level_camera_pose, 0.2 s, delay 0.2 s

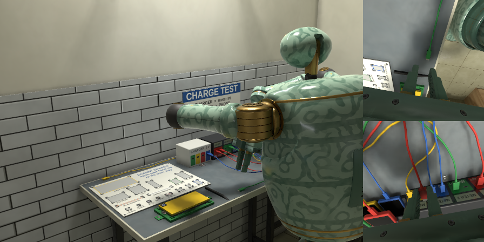R 315 508 1604, -16 97 21, -79 0 -61, 15. L 212 516 1228, -24 96 -15, 54 1 -84, 22. Base. Camera 604, -1 26 97, 100 3 0
R579627651484597521421500439015 L553629557476596485554501416022 B500500500

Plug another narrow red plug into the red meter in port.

R575627648484597521421500439000 L554632554477596484560501420022
